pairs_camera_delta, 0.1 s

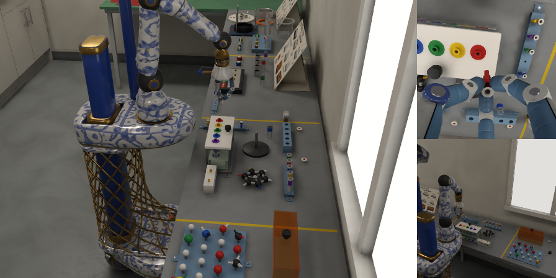R 58 -182 1960, 1 83 55, 51 -48 72, 8, tips 0 -11 146, 11 6 147, -11 6 146. Base. Camera 1173, -1 -83 -55

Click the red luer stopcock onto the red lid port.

position x=-6 y=+17 z=-9 rotation rx=-0.4 ry=+4.7 rz=+3.8 grip=-8 thumb thumb_x=+0 thumb_y=+10 thumb_z=-5 index index_x=-13 index_y=-8 index_z=-8 middle middle_x=+13 middle_y=-7 middle_z=-7 | base forward=+0 left=+0 turn_left=+0.0
